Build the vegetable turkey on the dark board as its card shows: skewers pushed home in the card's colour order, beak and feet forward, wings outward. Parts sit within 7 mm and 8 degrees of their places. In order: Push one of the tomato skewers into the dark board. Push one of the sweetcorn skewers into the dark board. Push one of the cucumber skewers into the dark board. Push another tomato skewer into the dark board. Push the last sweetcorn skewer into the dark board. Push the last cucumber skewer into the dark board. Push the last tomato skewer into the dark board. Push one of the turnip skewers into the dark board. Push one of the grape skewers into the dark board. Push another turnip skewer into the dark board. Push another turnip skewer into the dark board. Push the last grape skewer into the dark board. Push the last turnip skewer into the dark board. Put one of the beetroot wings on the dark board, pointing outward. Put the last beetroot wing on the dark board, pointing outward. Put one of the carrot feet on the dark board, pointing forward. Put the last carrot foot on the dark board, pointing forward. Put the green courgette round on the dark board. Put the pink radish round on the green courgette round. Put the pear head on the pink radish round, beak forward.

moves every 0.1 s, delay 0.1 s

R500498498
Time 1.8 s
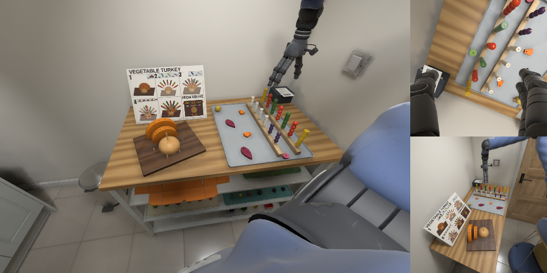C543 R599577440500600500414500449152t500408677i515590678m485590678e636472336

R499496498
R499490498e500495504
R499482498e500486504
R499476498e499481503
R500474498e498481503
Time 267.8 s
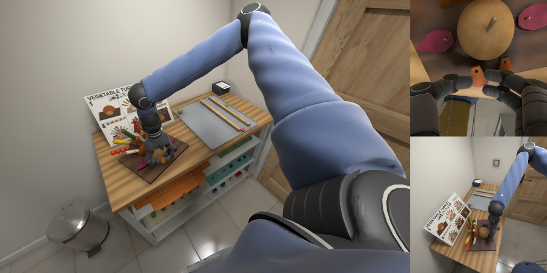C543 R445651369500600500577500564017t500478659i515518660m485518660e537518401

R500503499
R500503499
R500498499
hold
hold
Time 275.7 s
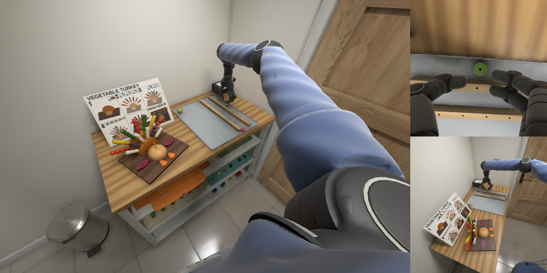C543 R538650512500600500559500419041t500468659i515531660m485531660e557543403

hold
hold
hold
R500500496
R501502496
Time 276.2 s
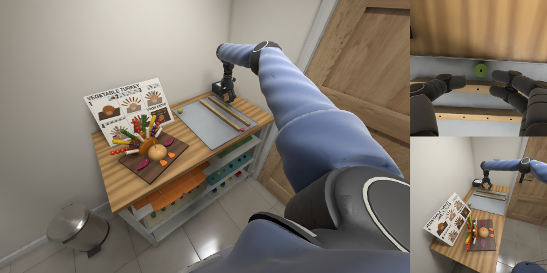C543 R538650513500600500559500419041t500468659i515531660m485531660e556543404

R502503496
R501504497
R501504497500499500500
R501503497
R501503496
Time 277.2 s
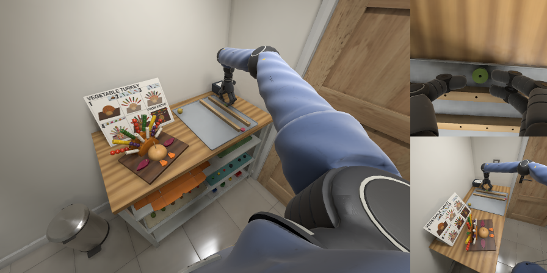C543 R539656513500600500559500420041t500468659i515531660m485531660e555547404

R500503496
R500503496
R500503497
R501504496
R500504496
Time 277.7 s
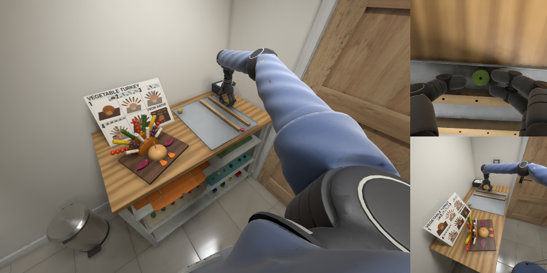C543 R538659513500600500559500420041t500468659i515531660m485531660e554549404

R501504496
R500504496
R500503496
R500501496
hold
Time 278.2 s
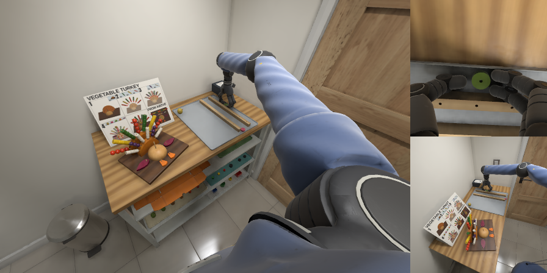C543 R538662513500600500559500420041t500468659i515531660m485531660e553551404

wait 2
Ri500500499
R501498495
R501498494
R501498494
hold
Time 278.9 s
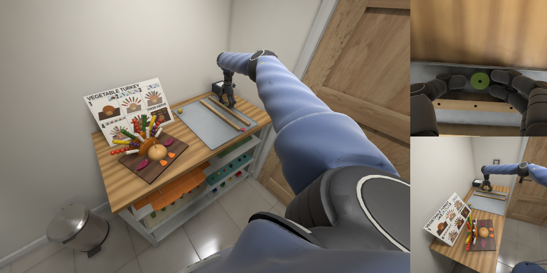C543 R539662513500600500559500420041t500467659i515531659m485531660e555551404

Ri500500501
hold
Rt500506500i500496500m500495500
Ri500495500
Ri500495500m500495500
Rt500502500i500495500m500495500
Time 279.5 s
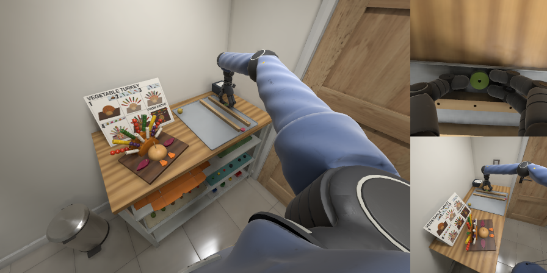C543 R539662512500600500559500420032t500472659i515527660m485527660e555550404

Rt500502500i500495500m500495500
Rt500502500i500495500m500495500
Rt500499500i500499500m500495500
Ri500501500m500495500
Rt500501499i500499499m500500499
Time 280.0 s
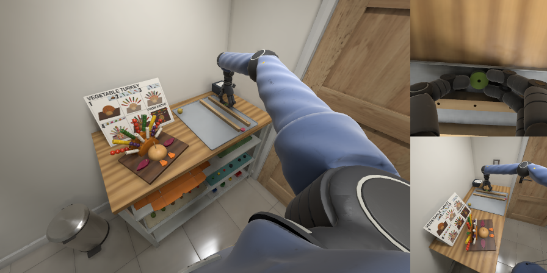C543 R539662512500600500559500420026t500473659i515523660m485520660e555550404

Rt500504498i500496499m500500499
Rt500506498m500499499
Rt500504499i500496499m500498499
Rt500504499i500495499m500497499
Rt500504499i500495498m500497499
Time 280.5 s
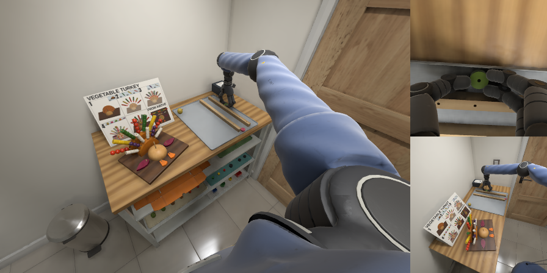C543 R539662512500600500559500420023t500475658i515522660m485519659e555550404

Rm500497499
Rt500505498i500495498m500497499
hold
R500497496
R500496496i500494498
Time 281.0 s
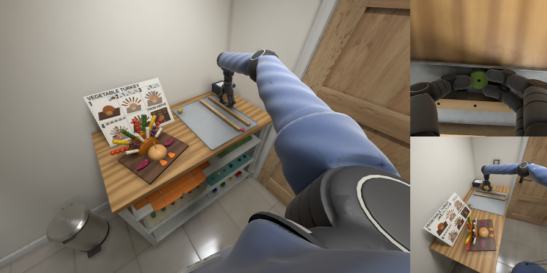C543 R539662512500600500559500420023t500475658i515522660m485519660e555550404

R500493496
R499488495m500496499
R497481492500499500500
R494477488500497500500t500506498
R487478479500494500500
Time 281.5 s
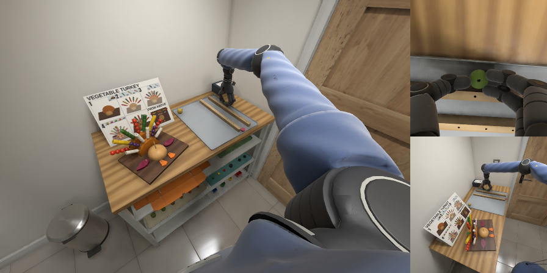C543 R538656511500600501561500420022t500475659i515522660m485519660e558546403

R478482470500491500500m500496498e520479496
R472487464499489500500i500494497
R468490460499488501500
R466491459499487501500
R466491459499486500500
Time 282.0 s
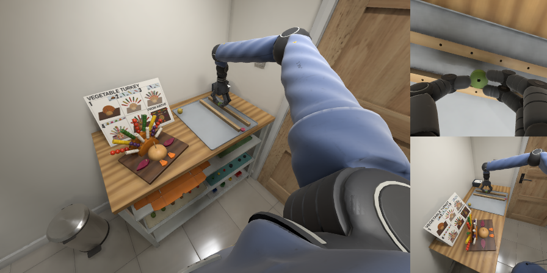C543 R524648494500600501575501434022t500475659i515522660m485519660e574533400

R466490459499486500500
R466491459499487501500
R466490459499487501500e499492499
R467491459498486500500e496491499
R466490459498486500500e494493500
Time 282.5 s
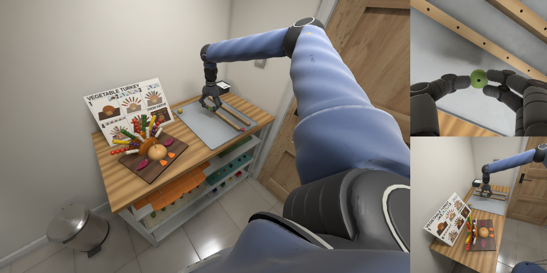C543 R505644471500600501590500456022t500475659i515522660m485519660e580527398

R466491460499487500500e492494501
R466491460499487501500e491494501
R466490459499487501500
R466490459499487500500
R466491460499487500500
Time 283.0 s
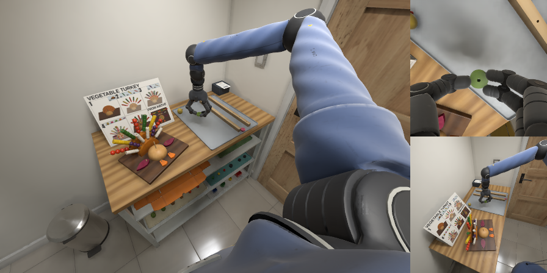C543 R486639449500600501598500480022t500475659i515522660m485519660e578521397

R466491460499486500500
R466490459499486500500e481493502
R466490459499487500500e479492502
R467490460499487500500e478493502
R467491460499487501500e477495502
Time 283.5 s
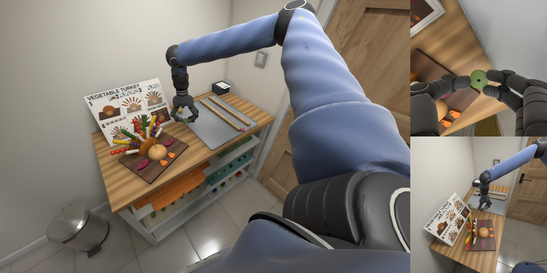C543 R468635427500600501600500507022t500475659i515522660m485519660e568517398

R466491459499487501500e476494501
R467491459499487500500e473494501
R466490459499487500500e471495501
R466490459499486500500e471494500
R467491460499486500500e470494499
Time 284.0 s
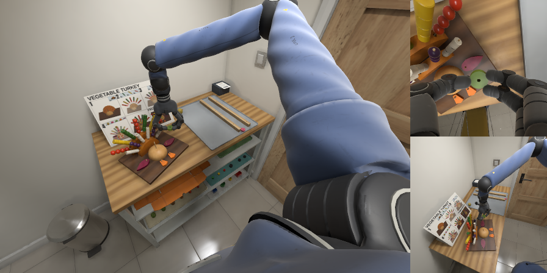C543 R449630405500600500595500532022t500475659i515522660m485519660e554512399

R468492461499487500500e469494498
R470495464500489501500e471496498
R477500472500491501500
R485505481499494500500
R493507490499497500500
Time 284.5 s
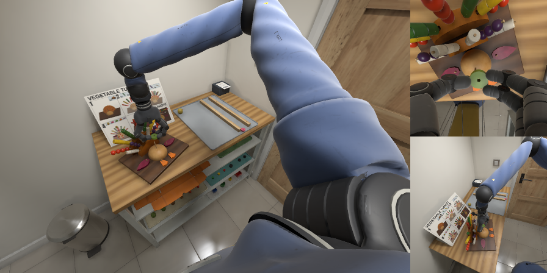C543 R434629388500600500586500552022t500475659i515522660m485519660e537508398

R497506496
R499503498
hold
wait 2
R500498499
hold
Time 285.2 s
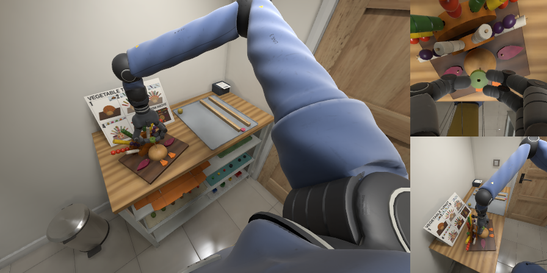C543 R433632386500600500585500553022t500475659i515522660m485519660e534510398

R500498501
R499498501m500495497
R499499500
hold
hold
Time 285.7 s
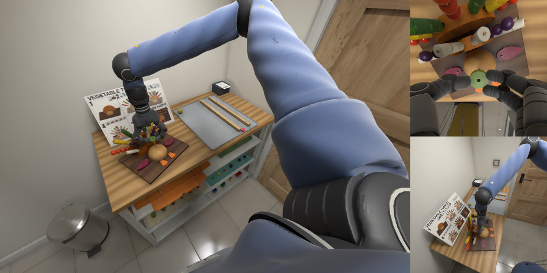C543 R433631387500600500585500553022t500475659i515521660m485518660e534510398

hold
R501499498
R502501497501500500500
R502503497
R501503498
R500503498
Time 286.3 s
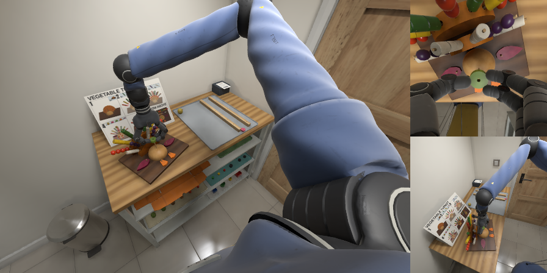C543 R434633386500600500585500553022t500475659i515521660m485518660e535510398

R500504498
R500504498
R500504499
R500504499
R499504498
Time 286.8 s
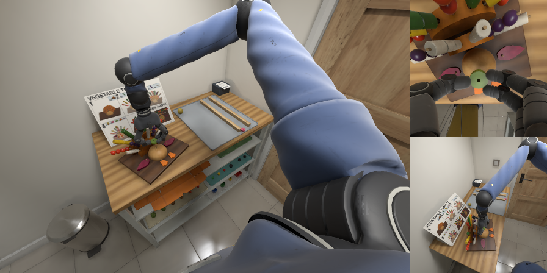C543 R434635386500600500585500553022t500475659i515521660m485518660e535512399

R499504498
R500504499
R500504499
R500503499
R500503499
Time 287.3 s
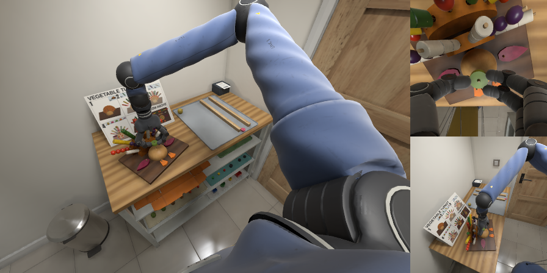C543 R434638386500600500585500553022t500475659i515521660m485518660e534514399

R500504498
R500504498
R499504499
R499504499
R500504498
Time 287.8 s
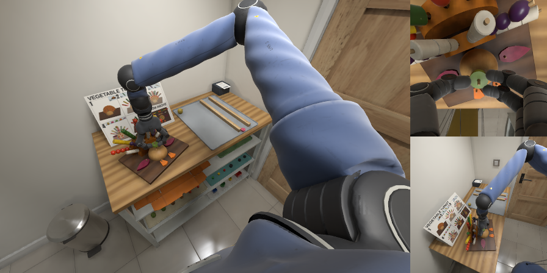C543 R434641386500600500585500553022t500475659i515521660m485518660e533516400

R500503498
R500503499
R500504499
R499504498
R499503498
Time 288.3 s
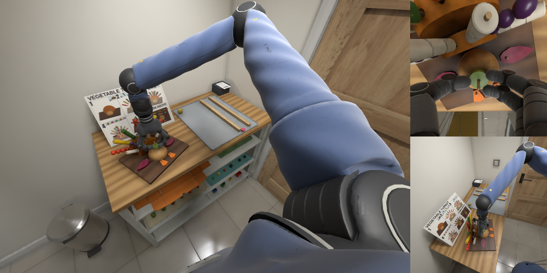C543 R434644386500600500585500553022t500475659i515521660m485518660e533518400

R500503499e498501500
R500502499
hold
hold
Rt500505498
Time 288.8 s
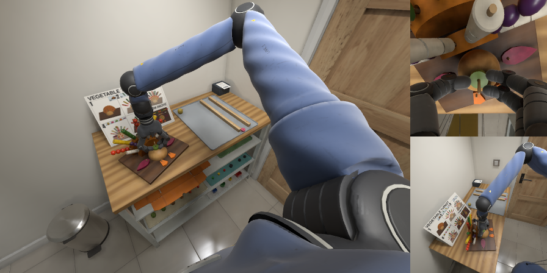C543 R434646386500600500585500553022t500475659i515521660m485518660e532518400

Rt500502499i500497499m500498499
Rt500499500i500501500m500501500
Rt500498500i500502500m500502500
Rt500497500i500503500m500503500
Rt500496500i500504500m500504500
Ri500504500m500507500
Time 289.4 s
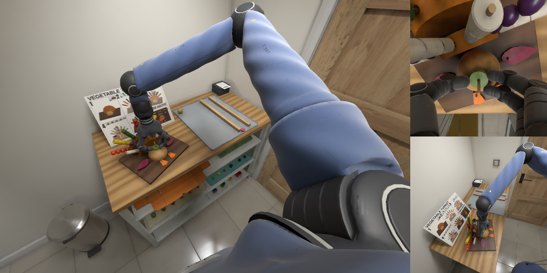C543 R434646386500600500585500553027t500473659i515524660m485520660e532518400

Rt500499500m500506500
hold
hold
hold
R500495498m500501500
R500490498
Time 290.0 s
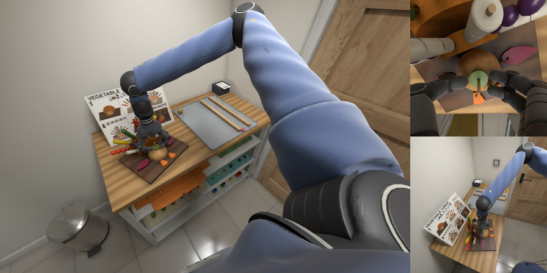C543 R434646386500600500585500553034t500470659i515527660m485527660e532518400

R499481499
R499473499t500501500m500499500
R501469499
R503468500500501500500
R511475504500504499500
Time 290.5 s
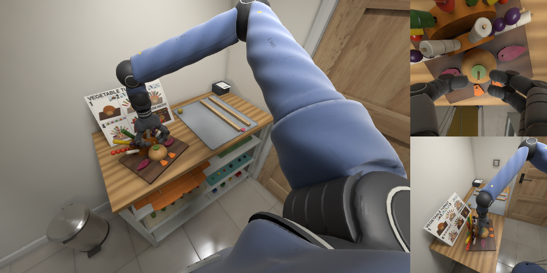C543 R434635386499600501585500553034t500471659i515527660m485527660e535512399

R522484508500508499500
R534495513500512500500e536501501
R543503518500514500500e543505501
R547507520500516500500
R548508520500517500500
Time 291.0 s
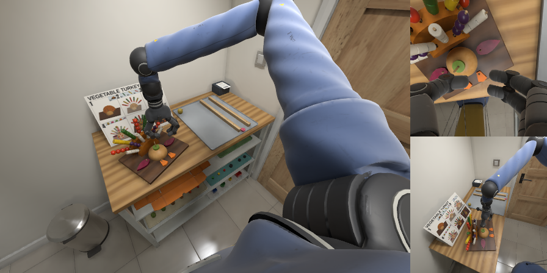C543 R449629393500600501593500537033t500471659i515527660m485527660e552509398

R548508519500516499500
R547507519500516499500e545512496
R547507519500516499500e545511494
R548508520500516499500e545512492
R548508520501517499500e544514491
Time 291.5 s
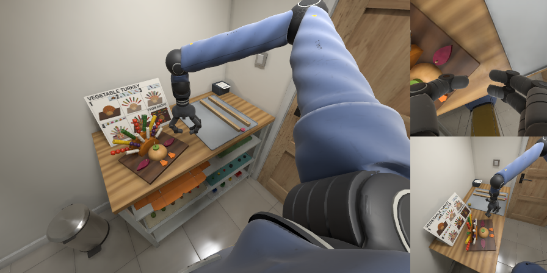C543 R476634404500600500600500506033t500471659i515527660m485527660e579516396

R549508520501517499500e544514489
R548507519500516500500e542513487
R548507519500516500500e541514486
R548508520501516499500e538514486
R548508520501516499500e534515486
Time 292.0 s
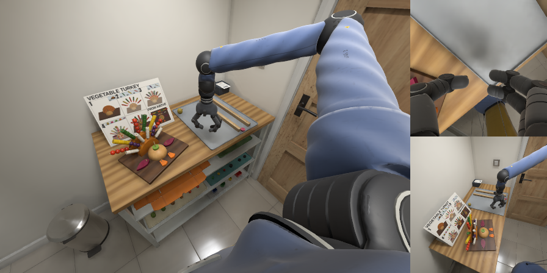C543 R503639416499600500597501474033t500471659i515527660m485527660e603522389

R548507519500517499500e533514485
R548507519500517499500e533514484
R547507520501516499500e531516484
R547507520501516499500e528513484
R548507520501516499500e526512484
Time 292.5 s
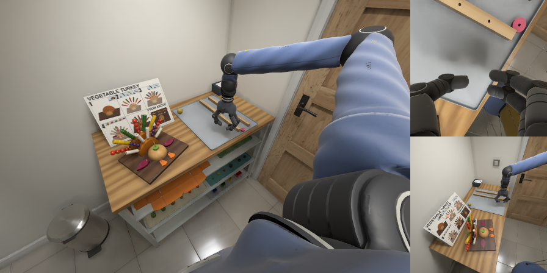C543 R530644428500600500583500445033t500471659i515527660m485527660e622530380

R548507520501516499500e525513484
R545508518501515499500e521513486
R540508516501514499500e514510490
R529506512501511499500
R517504507501506500500
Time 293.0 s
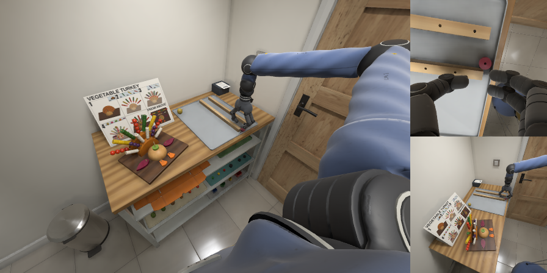C543 R555649439500600500563500422033t500471659i515527660m485527660e634536371

R507502502
R502499500500501499500
hold
hold
hold
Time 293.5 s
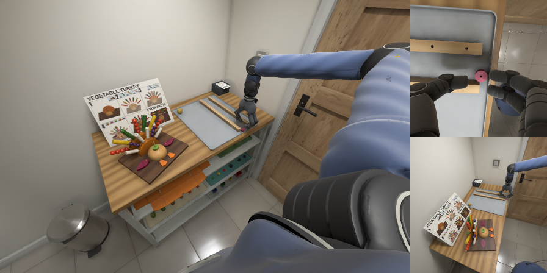C543 R560651442500600500558500419033t500471659i515527660m485527660e636538370

hold
hold
R498498498
hold
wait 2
R500500499501500500500
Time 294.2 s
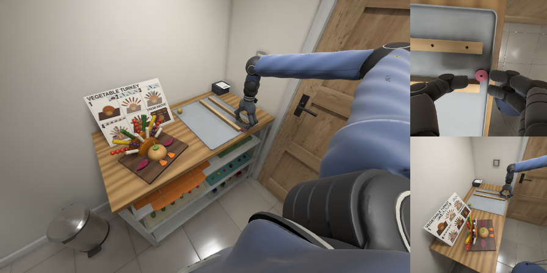C543 R560651442500600500558500419033t500471659i515527660m485527660e636538370

R499502499
R499503499501500499500
R500503500501500498500
R500503499
R500503499501500499500
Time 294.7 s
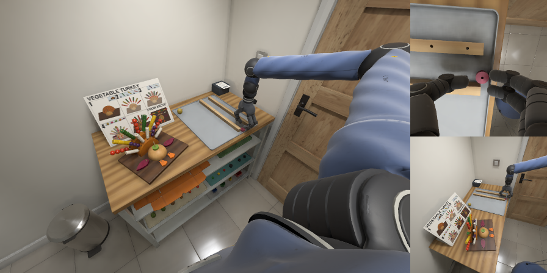C543 R560653442502600501558500419033t500471659i515527660m485527660e635538371

R500503499502500499500
R499503499502499499500
R499503499
R500504499500500499500
R500504499
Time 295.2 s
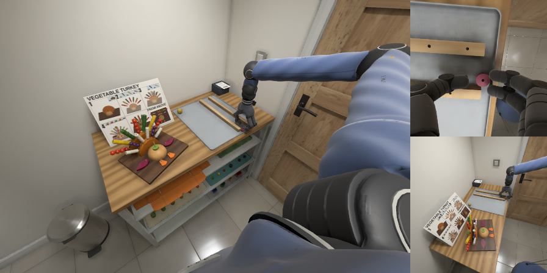C543 R560656442504600503559500419033t500471659i515527660m485527660e634539372

R500503499
R500503499
R500503498
R500503498
R500503498
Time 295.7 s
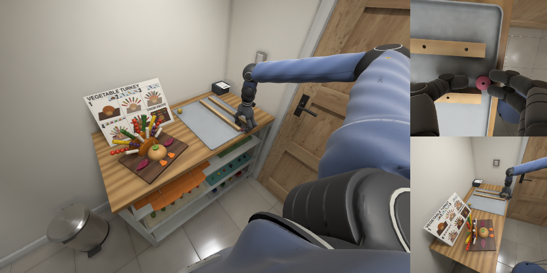C543 R560659442504600503559500419033t500471659i515527660m485527660e634539372

R500498499
R499497499m500501502
hold
hold
Rm500501501
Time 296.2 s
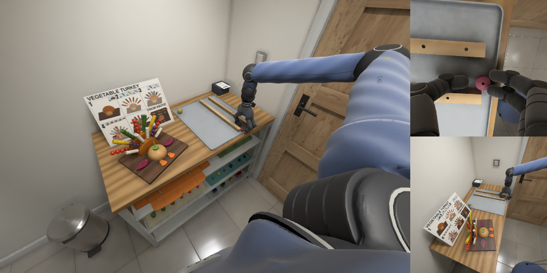C543 R560659443504600503559500419033t500471659i515527660m485527660e633539373

hold
hold
R500498498
R501497497
hold
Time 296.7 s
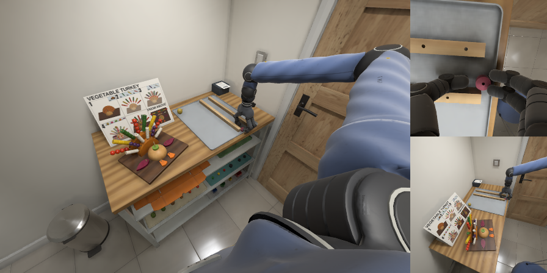C543 R560659442504600503559500419033t500471659i515527660m485527660e634539372

R501498497
R501499497
hold
R500500498
hold
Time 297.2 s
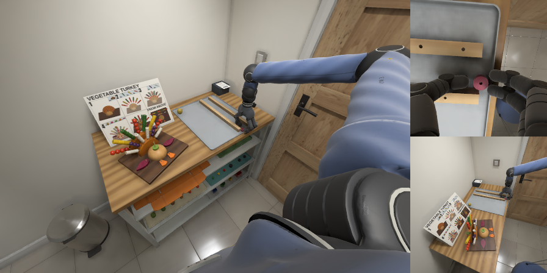C543 R560659442504600503559500419033t500471659i515527660m485527661e635540372

R500498499
hold
R499498498
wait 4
R499498500
R498498502
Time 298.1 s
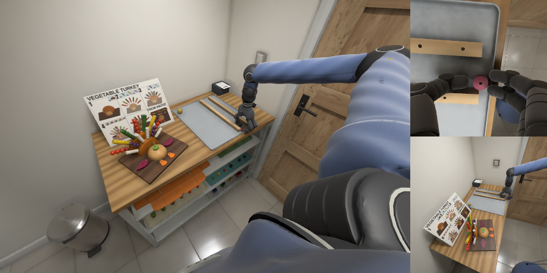C543 R560659441504600503559500419033t500471659i515527660m485527660e635540372

R498499503
R498499503
R498498503
R498498503
R499499503500500501500
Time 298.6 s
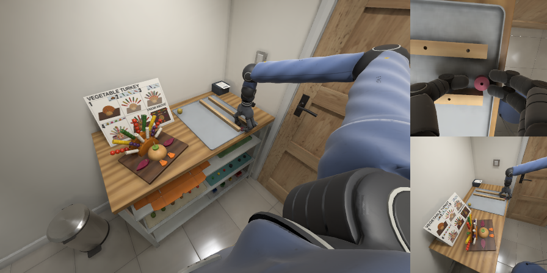C543 R560659444504600503559500419033t500471659i515527660m485527661e633539373

R499500503
R499500504
R498499504
R498499503500500501500
R498500503
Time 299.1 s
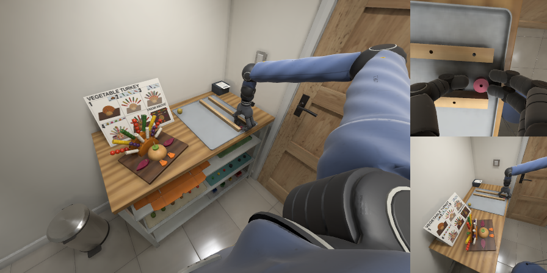C543 R559660446503600503559500419034t500471659i515527660m485527661e631539374

R499500503
R499499503500500501500
R499499503
R499500503
R498499503499500500500
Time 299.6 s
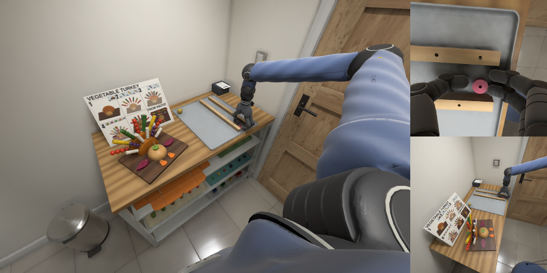C543 R558661449502600502559501419034t500471659i515527660m485527661e630540375

R497499503499500501500
R496499503
R497499502
R497499502
R497499503500501501500
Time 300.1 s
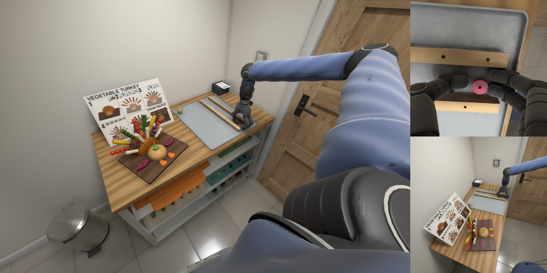C543 R557661451501600501559500419034t500471659i515527660m485527661e628540377

hold
R499498500500500500500
hold
hold
hold
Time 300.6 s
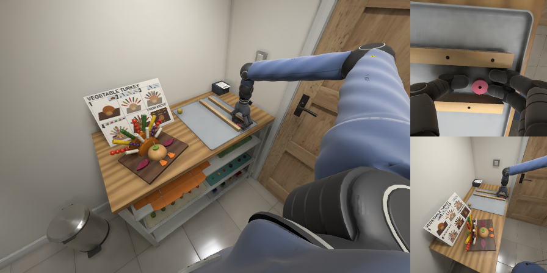C543 R556661452500600500558500419034t500471659i515527660m485527661e627540378

hold
R499499498500498500500
R498499497500495500500
R497498496500491500500
R496498496499489500500t500504500i500495500m500495500
R497498497499491500500t500505500
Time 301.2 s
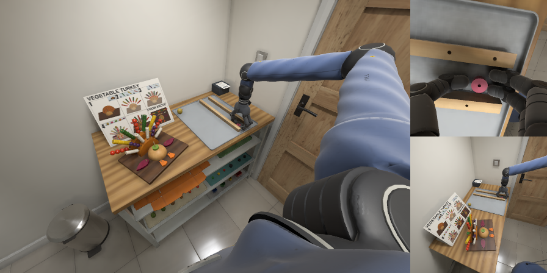C543 R555662451500600500566500425033t500471659i515527660m485527661e627540378

R498498497500494500500i500495500m500494500
Rt500503500i500495500m500494500
Rt500503500i500495500m500494500
R499498499t500498499i500495499m500500499
Ri500495500
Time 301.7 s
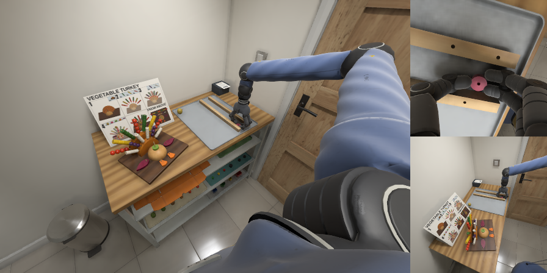C543 R555662451500600500572500430021t500476659i515519660m485520661e626539378

Ri500495500
Rt500499500i500495500
Ri500495500
Ri500495500
Ri500495500
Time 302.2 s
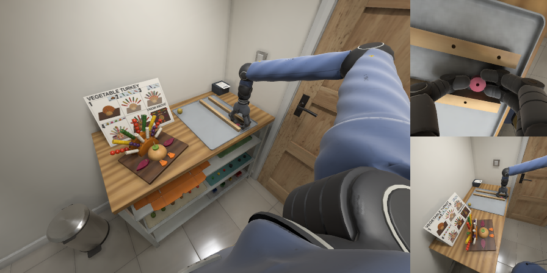C543 R554662451500600500572500430020t500474658i515512660m485521660e626539378

R500496499t500503500i500499500m500499500e498496501
R500493499t500506498i500499498m500497499e498496501
R499489498t500507500i500498500m500495500
R496483497500499500500t500506500
R492477495500497500500t500502500i500499500m500498499
